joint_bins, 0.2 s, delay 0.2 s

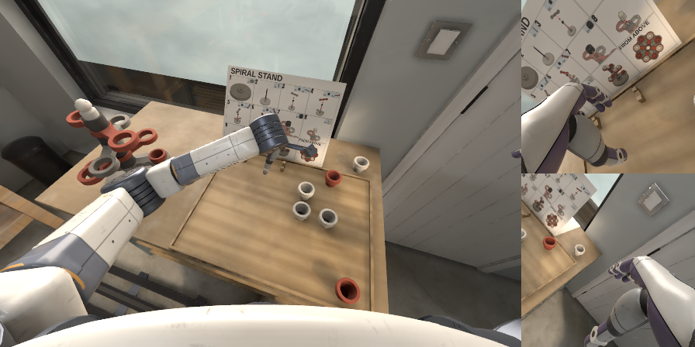R joints -49 68 96 130 96 -99 19, 304 -450 349, 0 0 -100, 100 0 0, 96, tips 15 -12 123, 21 106 124, 4 106 125, -13 107 122, -28 104 102. L joints 58 12 -67 98 25 -94 51, 556 -27 108, 1 16 -99, -97 24 3, 69, tips 15 -5 125, 24 -89 126, 7 -88 125, -10 -40 65, -21 -39 59. Torso joints 689. Base. Head 0 52. Camera 125 0 593, 62 0 -79, 0 -100 0

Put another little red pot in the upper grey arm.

128 129 128 128 128 128 128 255 128 128 128 128 128 128 128 128 128 128 128 128 128 128 128 128 108 128 108 127 140 134 184 128 128 128 128 128 128 128 128 128 128 128 128 128 128 128 127 128 128 128 128 128
